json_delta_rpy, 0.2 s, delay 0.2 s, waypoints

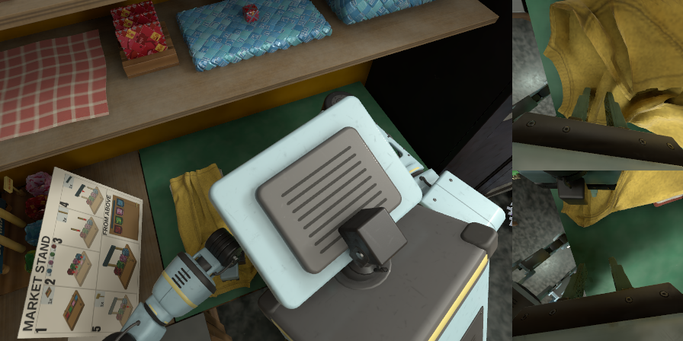R 318 -5 123, 3 6 -100, 92 -40 1, 40. L 379 125 17, 2 -1 -100, 79 -62 2, 26. Base. Camera 127 216 980, 40 -33 -86, -70 -72 -4

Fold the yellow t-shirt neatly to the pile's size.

{"right": {"position": {"x": 0.5, "y": 0.6, "z": -0.2}, "rotation": {"roll": 0.0, "pitch": 0.3, "yaw": -0.1}}, "left": {"position": {"x": 3.1, "y": -2.4, "z": 0.1}, "rotation": {"roll": 0.0, "pitch": 0.1, "yaw": 0.0}, "grip": 0.16}}
